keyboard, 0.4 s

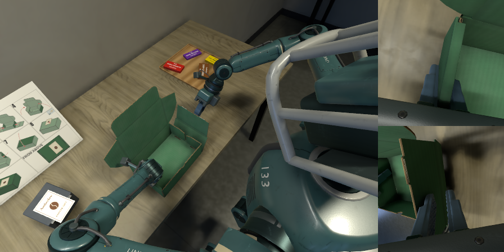R 16 730 573, -44 84 -31, 45 51 73, 16. L -195 839 355, -32 90 29, 62 -3 79, 9. Base. Camera 863, -2 81 58, 100 2 0

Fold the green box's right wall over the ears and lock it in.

R> a35 f5 s34 z17 L> w1 k1 j1 x9
